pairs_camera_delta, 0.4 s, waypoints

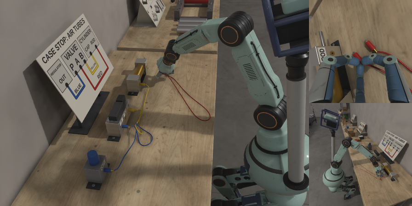R 37 -161 1548, -20 33 92, 40 89 -23, 7, tips 0 -12 131, 11 5 132, -10 4 132. Base. Camera 856, -6 -79 -61

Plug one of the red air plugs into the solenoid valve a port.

position x=-1 y=-7 z=-5 grip=-7 thumb thumb_x=+0 thumb_y=+5 thumb_z=-1 index index_x=-10 index_y=-4 index_z=-6 middle middle_x=+10 middle_y=-4 middle_z=-7
